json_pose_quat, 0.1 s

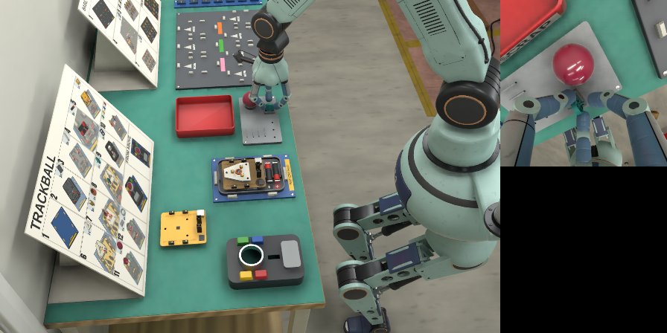R 375 -174 37, -1 0 -100, -82 -58 1, 20, tips 0 -20 147, 12 7 144, -18 10 146. Base. Camera 385 809 972, 3 -63 -78, -100 -5 1
{"arm": {"position": [0.375, -0.174, 0.037], "rotation": [0.001, 0.888, -0.459, -0.005], "gripper": 0.020, "thumb": [0.000, -0.020, 0.147], "index": [0.012, 0.007, 0.144], "middle": [-0.018, 0.010, 0.146]}, "base": [0.000, 0.000, 0.000]}

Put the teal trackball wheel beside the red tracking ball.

{"arm": {"position": [0.375, -0.174, 0.035], "gripper": 0.005, "thumb": [0.000, -0.015, 0.144], "index": [0.013, 0.007, 0.144], "middle": [-0.015, 0.005, 0.144]}}
